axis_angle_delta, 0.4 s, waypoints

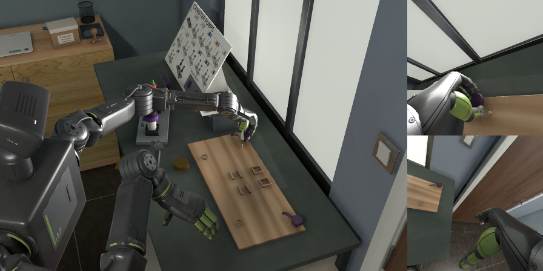R 427 -2 281, 0 0 -100, 100 0 0, 96, tips 15 -12 123, 21 106 124, 4 106 125, -13 107 122, -28 104 102. L 529 639 38, 0 1 -100, -58 -81 0, 31, tips 15 -23 125, 21 -68 126, 4 -69 125, -13 -68 122, -27 -69 109. Base. Camera 565 -705 1183, -11 75 -65, 99 15 0

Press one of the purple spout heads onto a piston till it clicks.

right position: 0.0 0.0 0.0; rotation: 0.75 -0.66 -0.11 0.1
left position: -0.1 0.1 0.6; gripper: 1.4; thumb: 0.1 -1.4 -0.3; index: 0.0 0.8 -0.2; middle: 0.0 0.3 -0.1; ring: 0.0 0.6 0.0; little: 0.0 0.4 0.0
base: 0.0 0.0 0.0
